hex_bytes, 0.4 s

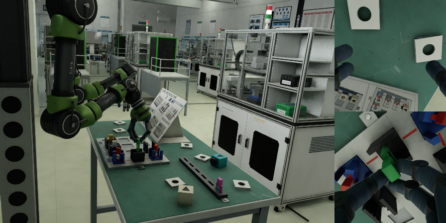R -96 428 1180, -2 100 1, -99 -2 14, 2, tips 0 -9 146, 12 14 147, -12 4 145. L -244 401 1653, 0 100 0, -53 0 85, 85, tips 0 51 146, 12 -51 146, -12 -51 147. Base. Camera 530, 2 24 97, 100 -7 0

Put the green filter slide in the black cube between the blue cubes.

80A7FF8B9800800800FFF800800800800800800800800800800800800800800800543800800800800800800800800800800800800
